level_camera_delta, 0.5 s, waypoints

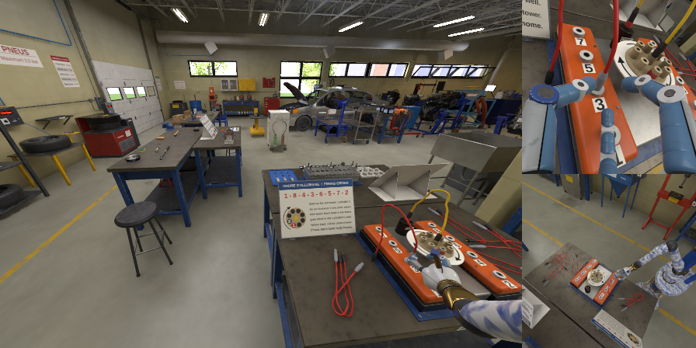R 604 583 426, 37 36 86, 90 10 -43, 42, tips 0 -26 147, 22 13 146, -32 16 148. Base. Camera 752, 0 46 89, 100 0 0

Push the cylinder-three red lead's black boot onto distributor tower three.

R490477477500500500494t500500500i500500500m509498498 B500500500
